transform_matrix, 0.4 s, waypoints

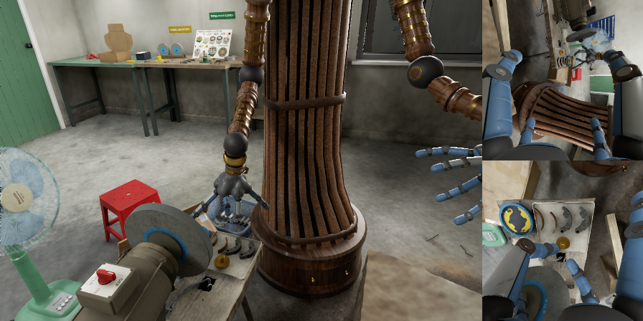R 313 -442 183, 2 -13 -99, 99 16 0, 29, tips 0 -24 177, 145 0 158, 0 24 176, -145 0 158. L 589 129 382, -33 -82 -47, 34 -57 75, 195, tips 0 110 179, 110 0 179, 0 -110 179, -110 0 179. Base. Camera 1195 -551 858, -88 16 -45, 20 98 -5
right matrix: -0.159 0.987 0.020 0.313 0.978 0.160 -0.135 -0.442 -0.136 -0.002 -0.991 0.183; gripper: 0.029; thumb: 0.000 -0.024 0.177; index: 0.145 0.000 0.158; middle: 0.000 0.024 0.176; ring: -0.145 0.000 0.158
left matrix: 0.881 0.342 -0.327 0.589 -0.082 -0.569 -0.818 0.129 -0.466 0.748 -0.473 0.382; gripper: 0.195; thumb: 0.000 0.110 0.179; index: 0.110 0.000 0.179; middle: 0.000 -0.110 0.179; ring: -0.110 0.000 0.179
base: 0.000 0.000 0.000

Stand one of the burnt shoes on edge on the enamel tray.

right matrix: -0.092 0.995 -0.040 0.347 0.983 0.084 -0.162 -0.409 -0.158 -0.054 -0.986 0.081; gripper: 0.008; thumb: 0.000 -0.023 0.178; index: 0.146 0.000 0.157; middle: 0.000 0.022 0.177; ring: -0.146 0.000 0.157
left matrix: 0.880 0.343 -0.328 0.589 -0.083 -0.570 -0.818 0.129 -0.468 0.747 -0.473 0.382
